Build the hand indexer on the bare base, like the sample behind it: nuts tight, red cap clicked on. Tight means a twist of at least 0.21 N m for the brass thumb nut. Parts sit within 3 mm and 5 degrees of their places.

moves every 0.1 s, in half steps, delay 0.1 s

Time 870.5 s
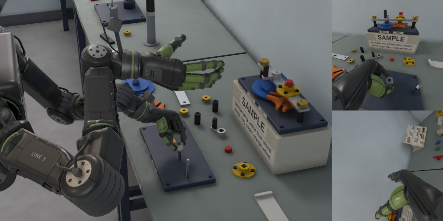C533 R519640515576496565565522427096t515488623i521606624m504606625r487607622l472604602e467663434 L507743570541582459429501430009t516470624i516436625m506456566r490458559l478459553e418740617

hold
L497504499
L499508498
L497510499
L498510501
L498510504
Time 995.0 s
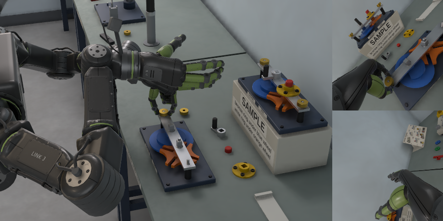C533 R519640515576496565565522427096t515488623i521606624m504606625r487607622l472604602e467663433 L497742610501600500400501500013t511473625i520436625m507455570r490459562l478459556e412720650

Lt498482497i502516496
Lt500482498i500515496
Lt502482498i498514496
Lt496497500i504500500
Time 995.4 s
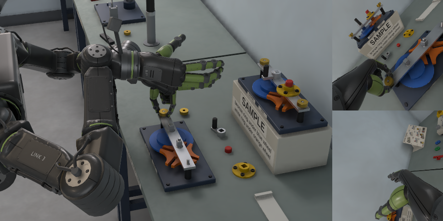C533 R519640515576496565565522427096t515488623i521606624m504606625r487607622l472604602e467663433 L497741610501600500400501500005t501469625i528442625m507455570r490459562l478459556e412720650

Lt495500499i505497500
Lt498502499i504495500
Lt503506500i497493500
Lt512509500i489491500
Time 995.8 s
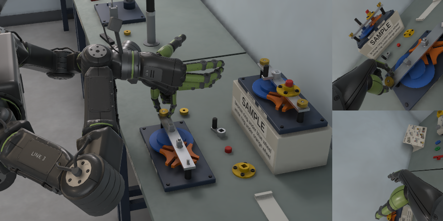C533 R519640515576496565565522427096t515488623i521606624m504606625r487607622l472604602e467663434 L497742610501600500400501500007t497469624i533438625m507455570r490459562l478459556e412719650

Lt517508500i483492500
Lt515504500i486497500
Lt509497499i493504499
Lt503489498i499512498
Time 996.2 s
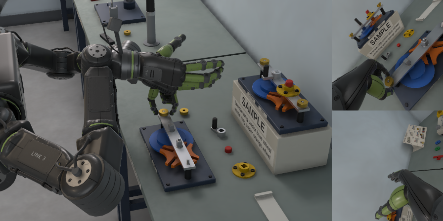C533 R519640515576496565565522427096t515488623i521606624m504606625r487607622l472604602e467663433 L497742610501600500400501500018t516477624i515431625m507455570r490459562l478459556e412719650

Lt501484497i502515497
Lt497486497i502514497
hold
Lt496486497i503514496
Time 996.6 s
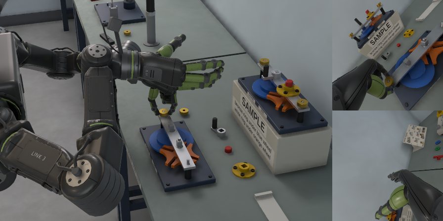C533 R519640515576496565565522427096t515488623i521606624m504606625r487607622l472604602e467663433 L497742610501600499400501500013t515474624i515435625m507455570r490459562l478459556e412719650

Lt496486497i505514496
Lt496484497i506514496
Lt496483497i505515496
Lt498482497i503515496
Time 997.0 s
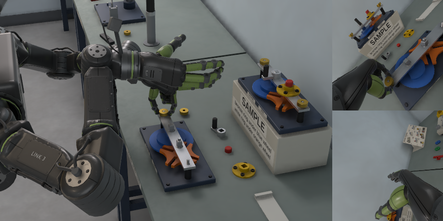C533 R519640515576496565565522427096t515488623i521606624m504606625r487607622l472604602e467663433 L497741610501600500400501500011t508473624i523437625m507455570r490459562l478459556e412719650

Lt499482498i501515496
Lt501482498i499515496
Lt496496500i504502500
Lt495499499i505498500
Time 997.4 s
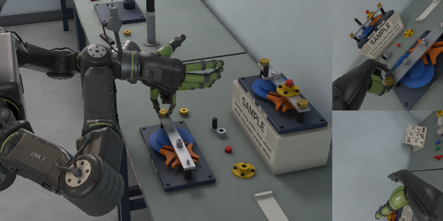C533 R518640515576496565565522427096t515488623i521606624m504606625r487607622l472604602e467663434 L497741610501600500400501500005t501469625i529442625m507455570r490459562l478459556e412719650

Lt496501499i505497500
L498500501t500503500i500494500
Lt508507500i492492500
Lt516508500i485492500
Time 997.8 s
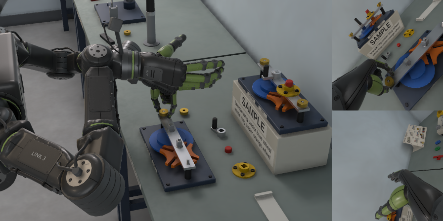C533 R519640515576496565565522427096t515488623i521606624m504606625r487607622l472604602e467663434 L497742610501600500400501500009t498471624i532437625m507455570r490459562l478459556e412720650

Lt517506500i484494500
Lt512501499i490500499
Lt505492499i496508499
Lt502486497i501515497
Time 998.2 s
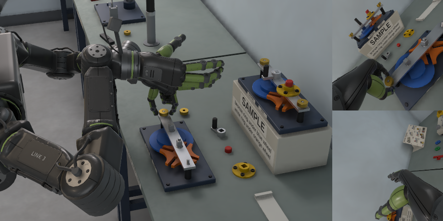C533 R519640515576496565565522427096t515488623i521606624m504606625r487607622l472604602e467663433 L497742610501600500400501500016t517475624i515432625m507455570r490459562l478459556e412720650

Lt497486497i502515497
hold
Lt496487497i503514496
Lt496486497i504514496
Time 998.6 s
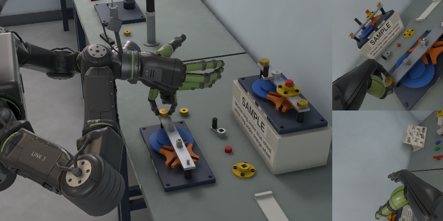C533 R519640515576496565565522427096t515488623i521606624m504606625r487607622l472604602e467663433 L497742610501600500400501500013t515473624i515434625m507455570r490459562l478459556e412720650

Lt495485497i505515496
Lt495484497i505515496
Lt496483497i505516496
Lt497482497i503516496
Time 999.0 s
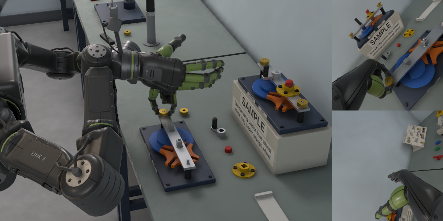C533 R519640515576496565565522427096t515488623i521606624m504606625r487607622l472604602e467663433 L497742610501600500400501500011t509472625i524436625m507455570r490459562l478459556e412720650

Lt498482498i500516496
Lt501485499i498513497
Lt499490499i500507498
Lt494496498i504500499
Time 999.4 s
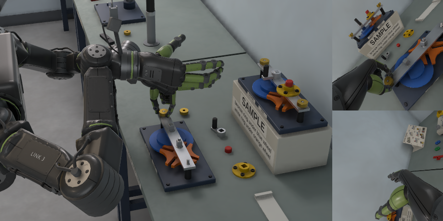C533 R518640514576496565565522427096t515488623i521606624m504606625r487607622l472604602e467663433 L497741610501600500400501500007t505471626i528441625m507455570r490459562l478459556e412720650

Lt491499498i505497500
Lt495501498i502494500
Lt504506499i495492500
Lt513508500i488491500
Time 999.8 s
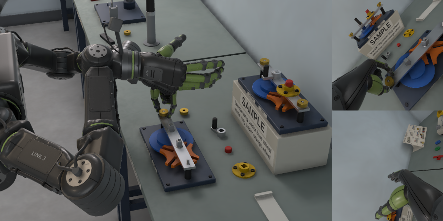C533 R519640515576496565565522427096t515488623i521606624m504606625r487607622l472604602e467663434 L497742610501600500400501500010t499471624i531436625m507455570r490459562l478459556e412720650

Lt516507500i485493500
Lt498499500i501501500
Lt502500500i498499500m500501503r500500502l500501501
Lt504501500i496498500m500501505l500500502
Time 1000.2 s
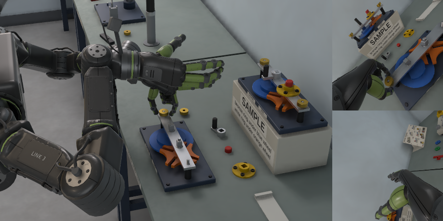C533 R519640515576496565565522427096t515488623i521606624m504606625r487607622l472604602e467663433 L497742610501600500400501500017t508476624i523431625m507455570r490459562l478459556e412720650

Lt508502500l500500502
Lt504503500i495496501r500501501l500500501
Lt501510501i499489502m499499513r500501501
Lt501518502i503480502m498483537r500501501l500501501
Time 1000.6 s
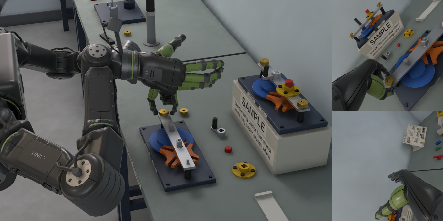C533 R519640515576496565565522427096t515488623i521606624m504606625r487607622l472604602e467663433 L497742610501600500400501500024t515480625i516425626m506457577r490460564l478460558e412720650

Lt501527500i505472499m499460548r500500502
Lt501522498i505480498m501445535
Lt500516497i505487497m502457514l501500501
Lt500509497i503494498m501463507
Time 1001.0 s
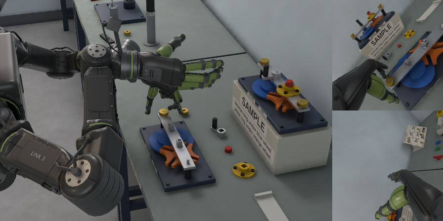C533 R518640515576496565565522427096t515488623i521606624m504606625r487607622l472604602e467663433 L497741610501600500400501500089t515507624i522398626m506408625r490460566l478461559e412719650

Lt500505499m500485500
Li501497499
Lt500495501i501502500m500504500
L497496499t500483501i500511500m500512500
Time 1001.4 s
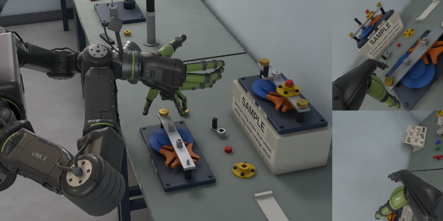C533 R519640515576496565565522427096t515488623i521606624m504606625r487607622l472604602e467663433 L497742610501600500400501500096t515511623i524397625m506395625r490460566l479460559e412720650

L498496501501500502500
Lt499488500i500507499m500512500
Lt499487500i500508499m500512500
Lt500485500i500512500m500512500
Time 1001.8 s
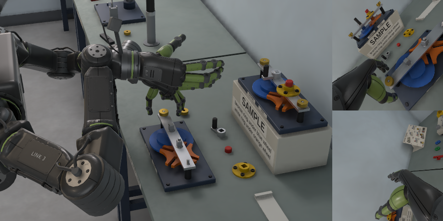C533 R519640515576496565565522427096t515488623i521606624m504606625r487607622l472604602e467663433 L497742610500600500400500500067t515493624i523409625m506412625r490460566l479460559e412719650

Lt500486500i500512500m500512500
Lt500497500i500512500m500512500
Lt500498500i500505500m500505500
Lt500498500i500505500m500504500
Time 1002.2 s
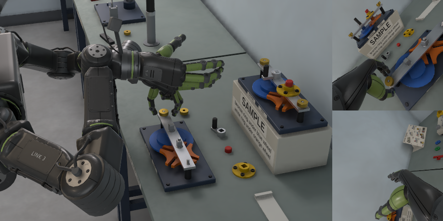C533 R519640515576496565565522427096t515488623i521606624m504606625r487607622l472604602e467663433 L497742610500600500400500500043t515482624i523423625m506425625r490460566l479460559e412719650

Li500503500
Lm500503500r500500499
Lm500501500r500501500
hold
hold
